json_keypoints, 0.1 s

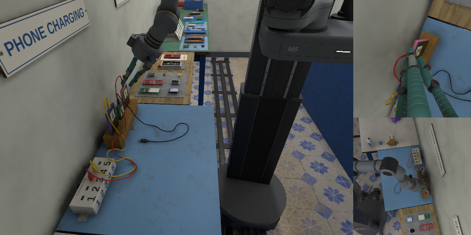R 128 -593 180, 4 -60 -80, -92 28 -27, 24. Base. Camera 837 -206 588, -77 -20 -61, -23 97 -3
{"arm": {"points": [122.8, -520.9, 275.8, 148.3, -599.5, 186.0, 107.8, -587.0, 174.3]}, "base": [0.0, 0.0, 0.000]}

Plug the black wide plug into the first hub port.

{"arm": {"points": [120.2, -488.2, 293.0, 148.7, -567.5, 204.0, 101.7, -555.3, 192.1]}, "base": [-0.2, -0.1, 0.000]}
